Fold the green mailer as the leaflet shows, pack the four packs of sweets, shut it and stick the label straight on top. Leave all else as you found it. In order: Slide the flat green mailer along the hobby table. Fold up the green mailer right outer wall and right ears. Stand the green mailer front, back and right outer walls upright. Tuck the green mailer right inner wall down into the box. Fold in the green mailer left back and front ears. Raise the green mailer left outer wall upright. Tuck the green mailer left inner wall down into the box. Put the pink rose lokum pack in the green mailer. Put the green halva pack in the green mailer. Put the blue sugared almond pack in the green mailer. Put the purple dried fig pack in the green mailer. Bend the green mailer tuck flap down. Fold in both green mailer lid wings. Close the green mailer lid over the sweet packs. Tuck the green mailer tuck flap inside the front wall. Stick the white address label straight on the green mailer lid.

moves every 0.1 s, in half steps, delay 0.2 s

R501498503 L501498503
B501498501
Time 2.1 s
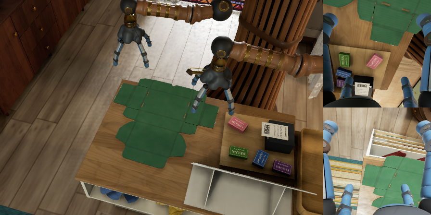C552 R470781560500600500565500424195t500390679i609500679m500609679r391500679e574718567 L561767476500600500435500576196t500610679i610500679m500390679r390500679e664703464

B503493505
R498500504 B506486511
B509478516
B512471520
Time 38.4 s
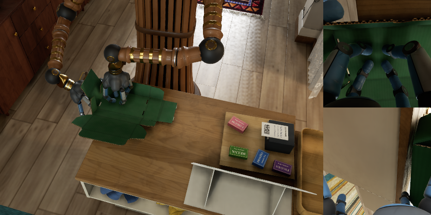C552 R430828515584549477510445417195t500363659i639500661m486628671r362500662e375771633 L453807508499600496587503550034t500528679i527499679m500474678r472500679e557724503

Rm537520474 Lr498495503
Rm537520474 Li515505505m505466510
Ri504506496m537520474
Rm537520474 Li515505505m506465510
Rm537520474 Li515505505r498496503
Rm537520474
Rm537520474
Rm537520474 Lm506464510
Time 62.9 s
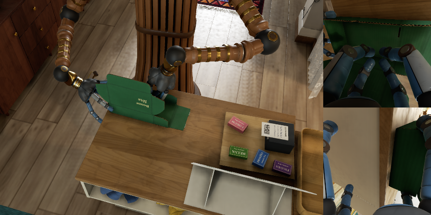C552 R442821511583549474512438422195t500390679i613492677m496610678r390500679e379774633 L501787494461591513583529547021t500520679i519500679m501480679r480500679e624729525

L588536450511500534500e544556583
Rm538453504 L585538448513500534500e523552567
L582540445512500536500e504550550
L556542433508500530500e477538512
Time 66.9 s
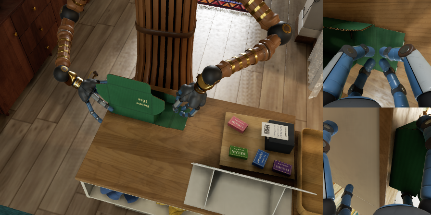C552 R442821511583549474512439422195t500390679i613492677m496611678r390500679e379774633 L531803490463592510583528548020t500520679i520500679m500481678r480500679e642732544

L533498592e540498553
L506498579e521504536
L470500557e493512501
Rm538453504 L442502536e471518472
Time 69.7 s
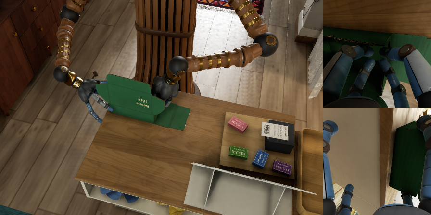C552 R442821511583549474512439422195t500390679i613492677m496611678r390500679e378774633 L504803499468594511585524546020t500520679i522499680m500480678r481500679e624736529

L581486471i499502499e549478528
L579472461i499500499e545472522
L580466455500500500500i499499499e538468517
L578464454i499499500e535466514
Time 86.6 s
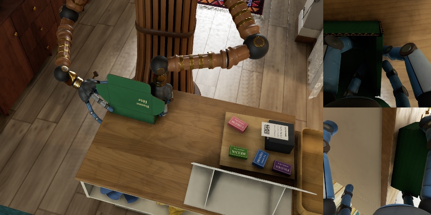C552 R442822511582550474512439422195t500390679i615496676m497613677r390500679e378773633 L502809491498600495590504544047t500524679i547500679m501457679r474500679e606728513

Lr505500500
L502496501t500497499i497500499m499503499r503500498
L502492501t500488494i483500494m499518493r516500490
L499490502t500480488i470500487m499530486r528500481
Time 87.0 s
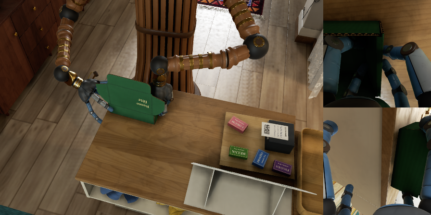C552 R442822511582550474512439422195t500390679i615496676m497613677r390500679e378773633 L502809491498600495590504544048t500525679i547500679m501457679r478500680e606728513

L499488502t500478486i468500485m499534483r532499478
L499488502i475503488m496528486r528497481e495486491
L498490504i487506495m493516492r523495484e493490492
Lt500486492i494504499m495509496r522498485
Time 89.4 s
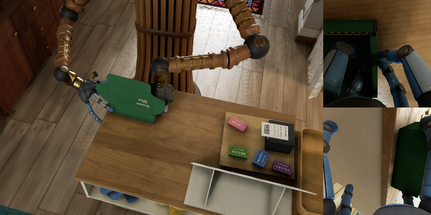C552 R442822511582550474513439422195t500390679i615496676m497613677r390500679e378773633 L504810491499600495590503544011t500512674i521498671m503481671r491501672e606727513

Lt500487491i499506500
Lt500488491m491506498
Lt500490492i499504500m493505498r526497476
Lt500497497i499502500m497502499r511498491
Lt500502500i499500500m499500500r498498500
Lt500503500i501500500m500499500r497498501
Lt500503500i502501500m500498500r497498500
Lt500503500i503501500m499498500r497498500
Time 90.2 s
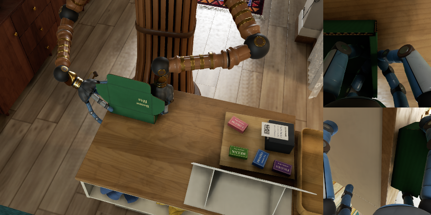C552 R442822511582550474513439422195t500390679i615496676m497613677r390500679e378773633 L504810491499600495590503544014t500514674i522497672m504480671r489501673e606727513

Lt500505501i506501501m499494501r494499501
Lt500518503i519502505m497481505r478499504
Lt500524504i525502506m496469507r472500505
Lt500525503i527501505m498472505r472500504
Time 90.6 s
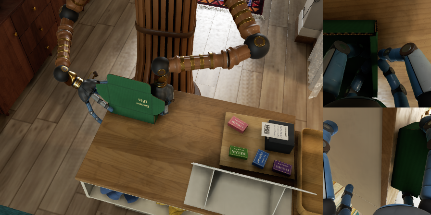C552 R442822511582550474513439422195t500390679i615496676m497613677r390500679e378773633 L504810490499600495590503544024t500519674i527498672m503475672r483500673e606727513

Rm537450504 Lt500522502i524501503m499477503r477500503
Rm537450505 Lt500520501i522501501m500481501r480500501
Lr486501501
Lt500507500i510500500m500494500
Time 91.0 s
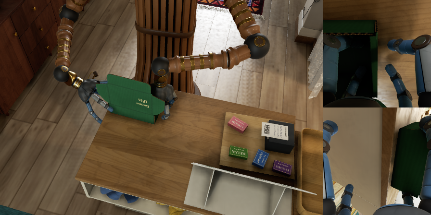C552 R442822511582550474512439422195t500390679i615496676m497613677r390500679e378773633 L504810490499600495590503544088t500550678i558500678m500443679r451499679e606727513

Li507500500m499498500r496500500
Li507501500m499498500r498500500
Li507501500
L498480505i507502500m498498500
L495456506i507502501
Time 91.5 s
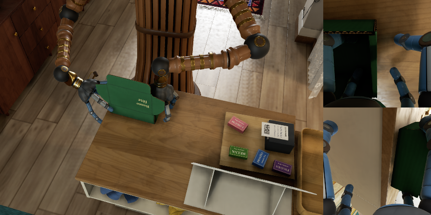C552 R442822511583550474513439422195t500390679i615496676m497613677r390500679e378773633 L504810490499600495590503544106t500560679i567499678m501435679r440500679e607727513

L496440505i507502501m498497500
L499438502500502500500
L504440500i503502500e503466488
L507444499i498500499m500501500
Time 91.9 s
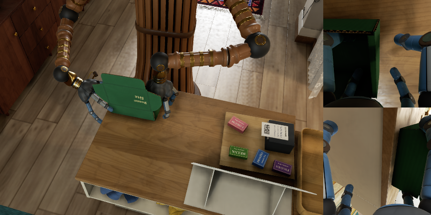C552 R442823511583550474513439422195t500390679i615496676m497613677r390500679e378773633 L503800491499600495590503544107t500560679i573500680m500434679r439500679e606723511

Rm537449504 L522460495i494499499m501503500
L539480491503500499500i493499499m501504500
L544498489i493500500m500505500
L541506492503500499500i494500500m500504500
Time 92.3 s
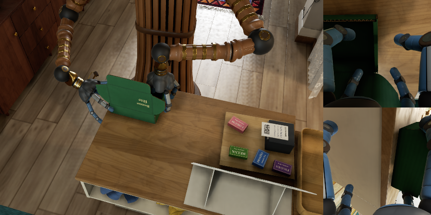C552 R442823511582551474513439422195t500390679i615496676m498613677r390500679e378773633 L506790490499600495590503544107t500560679i570500679m500434679r439500679e611718512

L526514496i494500500
L509522500i495500500
L499526502
L499524502e494508499
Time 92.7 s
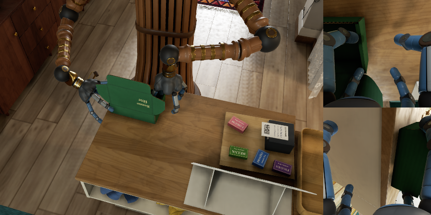C552 R442822511582551474513439422195t500390679i615496676m497613677r390500679e378773633 L513792488499600497590502544103t500560679i563500679m500438679r439500679e615719514

L503524499e496504498
Li500499503
L508506497497498497500i500498503
L511488496498498495500
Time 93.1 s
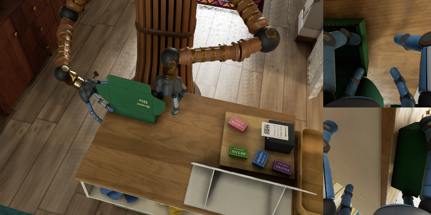C552 R442822511582551474513439422195t500390679i615496676m497613677r390500679e378773632 L513794489498600499590503543102t500560679i560501677m500439679r439500679e615719515

L511470496498500495500i500499502m500501500
L510454498500500496500
L509464500i500501499
L504484502
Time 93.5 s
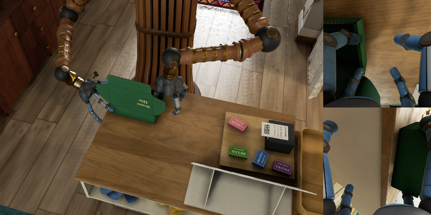C552 R442823511582551474513439422195t500390679i616496676m498613677r390500679e378773633 L515790488499600500590501544102t500560679i561499680m500439679r439500679e616716514

hold
hold
hold
hold
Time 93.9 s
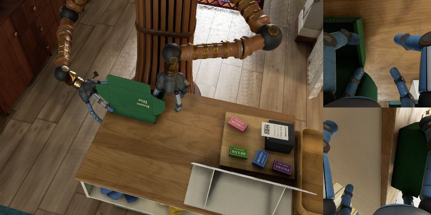C552 R442822511582551474513439422195t500390679i615496676m497613677r390500679e378773633 L515786488500600500590500544102t500560679i561500679m500439679r439500679e616715514

L502500501
hold
L501500503
L501500503
hold
Rm537449505
R499504502 L516496498500494500500
R499500502 L558486489500476500500e544492524
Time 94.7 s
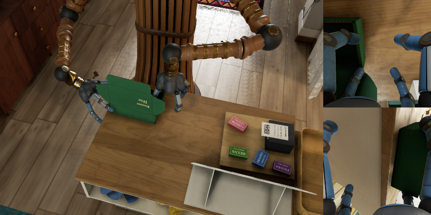C552 R442822511582551474513439422195t500390679i615496676m497613677r390500679e378773633 L516787488500600500590500544102t500560679i561500679m500439679r439500679e616715514

R498498499 L597480480500458500500e573490543
R495496491 L614486476500452500500e580500556
R492498479 L614494476502450501500e575502558
R489500466i446538505m538451504 L612498476500450500500
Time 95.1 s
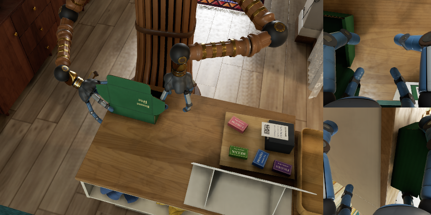C552 R442822511582551474513439422195t500390679i615495676m497612678r390500679e377773632 L530784484500600499578500563102t500560679i561500679m500439679r439500679e630714523

R483500460 L612498476501452498500
R481502454i447538506 L611500477501452498500
R482502452 L611500477500450500500e549502557
R483500451 L611500477500450500500e545498555
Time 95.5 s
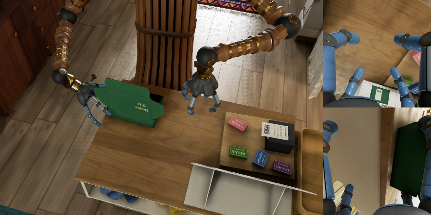C552 R439822503582551474514439422195t500390679i614494676m496611678r390500679e376772623 L555784479500600500549500587102t500560679i561500679m500439679r439500679e644716537

R481500450 L611500477499452497500e537500549
R481502450 L608504478499452497500e532504547
R481502450m538452504 L597514480500456500500e523510541
R481500450 L575530483500466500500e513516530
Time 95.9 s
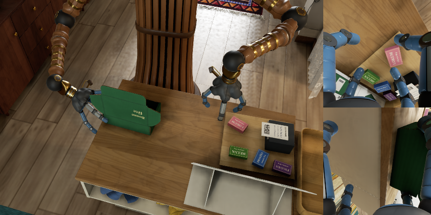C552 R436822492582551475514439422195t500390679i614494676m495611678r390500679e375769612 L579784474500600500513500599102t500560679i561500679m500439679r439500679e654716549

R481502450 L552546491499478497500
R480502452 L528558495499488497500
R482500457 L512552499498494499500
R486500467m538452504e497482462 L502526501
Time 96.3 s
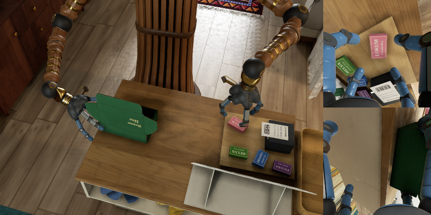C552 R432822481582551475514439422195t500390679i614494676m495611678r390500679e375766600 L595792471500600501490499600102t500560679i561500679m500439679r439500679e655721555

R490500478
hold
hold
hold
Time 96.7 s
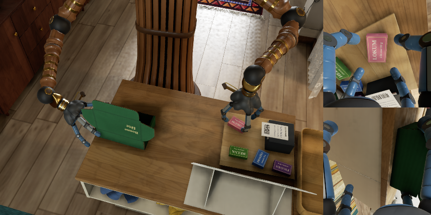C552 R430822475582551474514439422195t500390679i614494677m495611678r390500679e375763595 L596798470500600500489500599102t500560679i561500679m500439679r439500679e655723556

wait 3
Ri448538506
hold
hold
R497504501t500495497i454538505m538458503r495500497 L500516500
R497508501t500489493i461537503m537466501r489500493 L501532498
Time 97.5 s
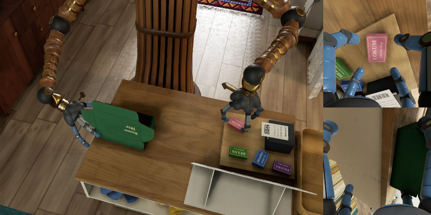C552 R430822475582551474513439422195t500390679i614494676m495611678r390500679e375763595 L596798470500600500489500599102t500560679i561500679m500439679r439500679e655723556

R497508501t500483490i470537500m537476498r484500490 L501538498
R497508501t500483488i480536498m535486496r482500488 L502534501e492510494
R497506501t500484487i491533498m534496496r481500489 L501530503
R498504504t500489490i493528499m529495498 L499522502
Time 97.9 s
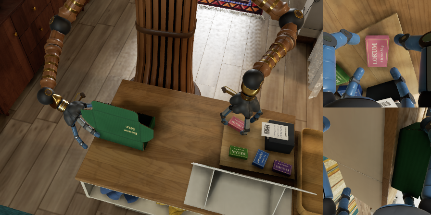C552 R430823474582552474513439422195t500373668i618503672m501618672r375500669e375763595 L596805470500600501489499599102t500560679i561500679m500439679r439500679e654726556

R500506504t500495495i491525501m526493500 L498510504
R499508502i489520502m520491502
R499510502i488516504m516489504r499500499
R499510502i488512506m512488506
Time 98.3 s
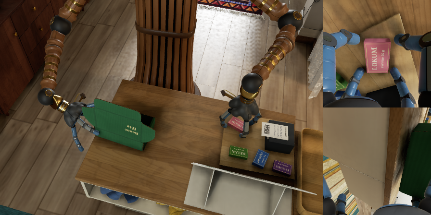C552 R430825474581552474513439422195t500363659i633515663m516634662r362500662e376764595 L596809470500600500489500599102t500560679i561500679m500439679r439500679e653728557

R501508503i488509507m509488507
R501506503i487507507m507488507
Ri487505507m505488507
R499500502i488503507m503488507
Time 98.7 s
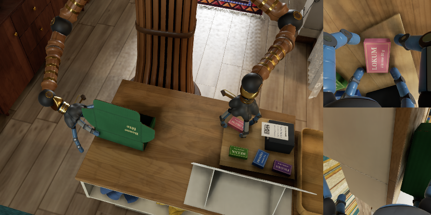C552 R430827474581552474513439422195t500363659i636516662m516636662r362500662e377764594 L596809470500600500489500599102t500560679i561500679m500439679r439500679e653728557

Ri489502507m501489507
Ri491501506m500491506
Ri493500505m500493505
Ri494499504m500495503
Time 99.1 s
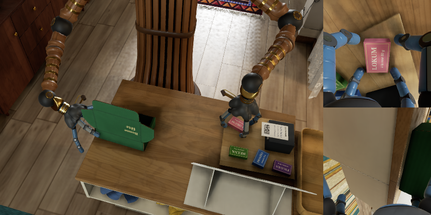C552 R430828474581552474513439422195t500363659i633512665m512633665r362500661e377765594 L596809470500600500489500599102t500560679i561500679m500439679r439500679e653728557

R498500504i496498503m499497502
R496500505i497497502m498498501
Ri499496501m497500500
Ri501496499m497501499
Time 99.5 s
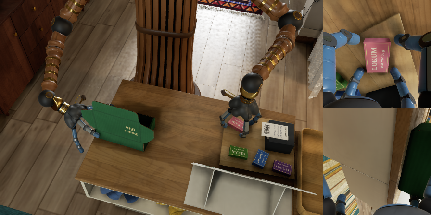C552 R430828475581552474513439422195t500364659i631509666m509632666r362500661e377765594 L596809470500600500489500599102t500560679i561500679m500439679r439500679e653728557

Ri503493498m497503498
Ri506494496m494505497
Ri506496496m494505497 Lt500495500i495500500m500506500r506500500
Rm496504497 Lt500489500i489500500m500511500r511500500
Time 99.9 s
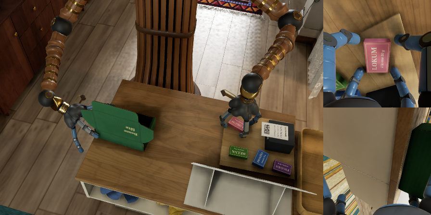C552 R429828475581552474513439422195t500364659i634502665m504634664r362500661e377765594 L596809470500600500489500599102t500560679i561500679m500439679r439500679e653728557

Lt500488500i488500500m500512500r512500500
Lt500488500i488500500m500512500r512500500
Lt500499499i497500499m500503499r503500499
Lt500497499i494500498m500507498r507500498
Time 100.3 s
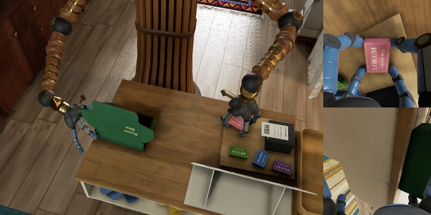C552 R429828475581552474513439422195t500363659i638500662m500637662r362500661e377765594 L596809470500600500489500599078t500548679i550500679m500451679r451500679e653728557

Lt500493497i488501496m499512496r512499496
Lt500491497i487501496m499513496r513499496
L499486502
L499464502i490503497
L499440502i491505497m496509497r509495497
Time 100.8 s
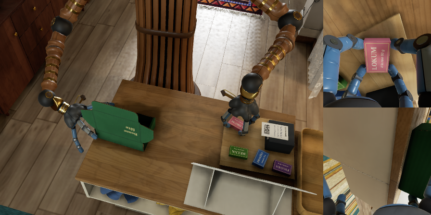C552 R429828475581552474513439422195t500363659i638500662m500637662r362500661e377765594 L596809470500600500489500599073t500547678i546498677m502455678r455502678e653727557

L499418502e509460484
L484412502501504498500i491506497m495509497e503456473
L457416498501514498500e492458459
R486498507 L423440496502528501500e475470443
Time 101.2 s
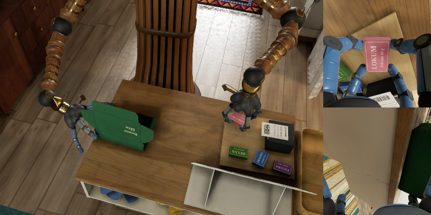C552 R429828475581552474513439422195t500363659i638500662m500637662r362500661e377765594 L596794469500600500489500599072t500546677i546498677m502455678r455502678e656720555

R460498515 L392472491502540501500i491507497m494509497r509494497e457482426
R441498520 L372494491500546500500e441494417
R436496522 L366500490500548500500i491508497r509493497e431496414
R442480518499502497500 L368500491500548500500e424496416
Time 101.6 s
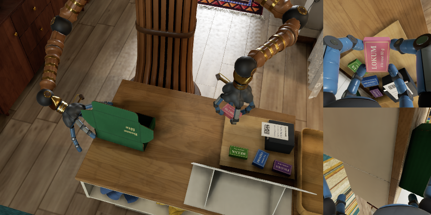C552 R424828476581552473513439422195t500363659i638500662m500637662r362500661e375764596 L577785468500600500513500599072t500546677i546498677m502455678r455502678e648715540

R449454510499506493500 L370498492500548500500i491509497m493509497r509493497e418496419
R465432500496508489500 L370498492499548502500e414494424
R483420490494510489500 L371500490499548502500e408490426
R493416486494512489500 L371500490499548502500e401496432
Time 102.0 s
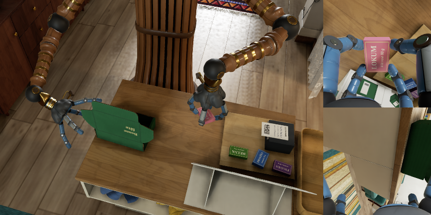C552 R412821479582549470508438422195t500363659i638500662m500637662r362500661e371762601 L548785465501600501548499588072t500546677i546498677m502455678r455502678e631714523

R494412484492512488500 L371500490499548502500i491510497m492509497r509492497e397494436
R494412484492512488500e491496511 L372500491499546502500e394490444
R494414484493512486500e492494507 L375500495497542501500e393492450
R494412484493512486500 L384498500497534501500e397496461
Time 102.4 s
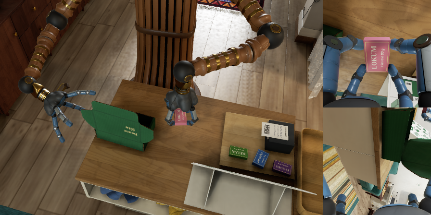C552 R410802475583540461496434425195t500363659i638500662m500637662r362500661e369762606 L520786462501600501576499564072t500547677i546499677m502455678r455502678e609712509

R493414486493512486500 L394500507499522502500e410496471
R496412485493512486500 L407500513499512502500m491509497r509491497
R497412483492512488500 L416500517
R499432488493510490500 L419502520
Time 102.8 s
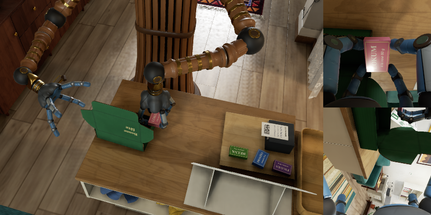C552 R408783471582531452483432428195t500363659i638500662m500637662r362500661e367761608 L494786462501600501589499546072t500547677i546499677m502455678r455502678e588710501

R500468496 L419502520e425502491
R502494501 L417502520m490509496r510490496e426498493
L417500520e421500495
L421506519e423506501
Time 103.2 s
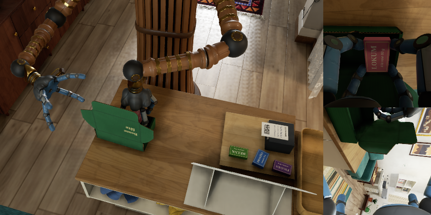C552 R407772468581525447476432431195t500363659i638500662m500637662r362500661e367761609 L475787466501600500589499545072t500547677i546499677m502455678r455502678e571711499

L429514516e430506504
L448528508
L476544496
L494554489
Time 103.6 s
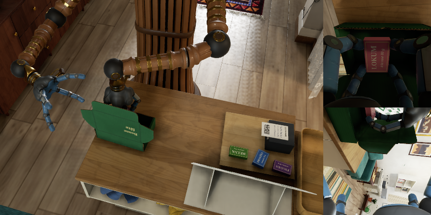C552 R407772468581524447475431432195t500363659i638500662m500637662r362500661e368762609 L458789469501600501589499545072t500546677i546499677m502455677r455502677e556712499

L501554487
L499548493
L500538496e488516508
L501532498e489512506
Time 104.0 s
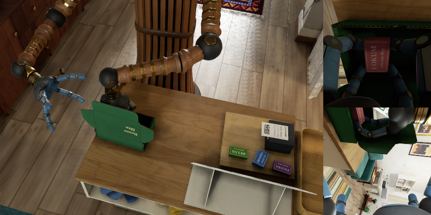C552 R407772468581524447475431432195t500363659i638500662m500637662r362500661e368762609 L456801466501600501589499545072t500546677i546499677m502455677r455502677e553718501

L503528499e490514507
L502522501e490514507
L502508501e494506504
Le495502502
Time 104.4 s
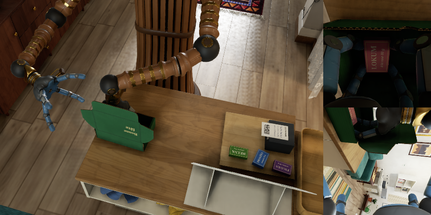C552 R407772468581524446475431432195t500363659i638500662m500637662r362500661e368762609 L455809466501600500589499545072t500546677i546499677m502455677r455502677e551721502

hold
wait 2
L504498502
R505496502 L505498502
hold
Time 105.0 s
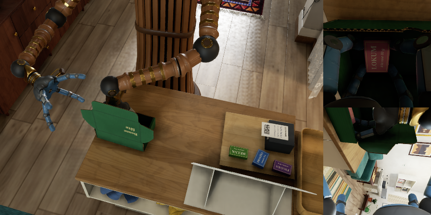C552 R407772468581524447475431432195t500363659i638500662m500637662r362500661e368762609 L455810466501600500589499545072t500546677i546499677m502455677r455502677e552721502

hold
hold
L504500502t500496499i495504499m496505499r505496499
L504502502t500501500i499500500m500501500r501500500
L504502502i501500500m500499500r499500500
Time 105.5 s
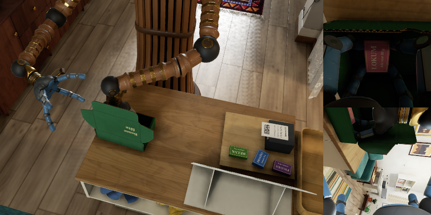C552 R407772468581524446475431432195t500363659i638500662m500637662r362500661e368762609 L456810466501600500589499545072t500547678i546499677m502455677r455502678e552721502

L502500501t500502500i502501500m499498500r498499500
Lt500502500i502501500m499498500r498499500
L501496503t500503500i503501500m499497500r497499500
L503490503t500504500i504501500m499496500r496499500
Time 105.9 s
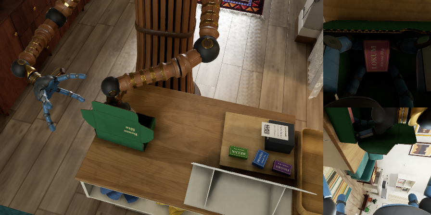C552 R407772468581524447475431432195t500363659i638500662m500637662r362500661e368762609 L456810465501600500589499545077t500549678i548498678m503453678r453503678e552721502

L504482502t500502500i503501500m500497500
L503466503m500498500r497499500
L504450506t500501501i502501501m499497501r497499501e506474492
L508436510t500502501i502501501r497499501
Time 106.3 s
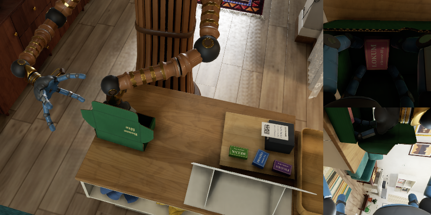C552 R407772468581524447475431432195t500363659i638500662m500637662r362500661e368762609 L456806466501600500589499545084t500552678i552499678m502449678r449502678e553720502

L516428514i502501501m498497501
L520424518i502500500r498499500
L529428518500502500500t500501500e531466490
L561450501503514499500i501500500m500499500
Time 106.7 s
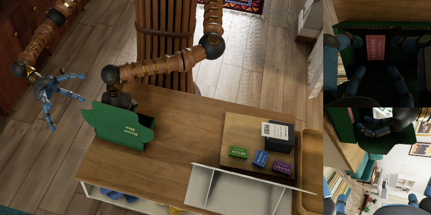C552 R407772468581524447475431432195t500363659i638500662m500637662r362500661e368762609 L458791468500600499589500545088t500554679i554500679m500446679r446501679e558713499

L593472478503528499500
L616486466503536499500e587490502
L624492463503538497500e592484506
L626494464502538496500e592484510
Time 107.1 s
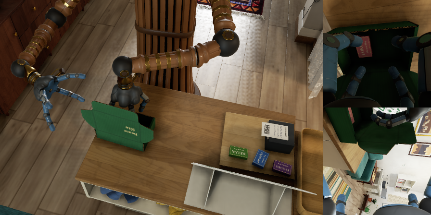C552 R407772468581524447475431432195t500363659i638500662m500637662r362500661e368762609 L476784465501600500596499528090t500555679i555500679m500446679r445500679e575709499

L626498464502540496500e587488515
L626498464502540496500e583490520
L626498464502538496500e580488523
L627498465502538496500e575484523
